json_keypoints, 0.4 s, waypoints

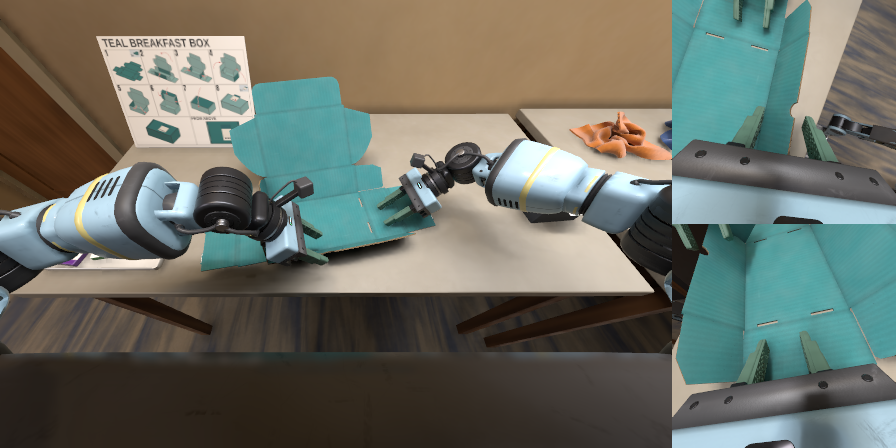R 556 -130 18, -17 75 -63, 97 23 0, 44. L 426 37 74, 11 -56 -82, -98 -22 2, 54. Base. Head 0 55. Camera 198 0 481, 57 0 -82, 0 -100 0
{"right": {"points": [577.0, -220.0, 94.0, 525.1, -136.8, 17.9, 587.3, -122.3, 18.1]}, "left": {"points": [412.7, 103.8, 172.0, 390.2, 28.5, 74.1, 462.0, 44.5, 73.0]}, "base": [0.0, 0.0, 0.000], "head": [0.000, 0.961]}

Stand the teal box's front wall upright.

{"right": {"points": [576.0, -219.4, 88.4, 524.0, -137.4, 11.0, 586.2, -122.9, 11.0]}, "left": {"points": [446.3, 100.7, 156.0, 450.5, 31.2, 57.7, 470.0, 35.7, 57.4]}}
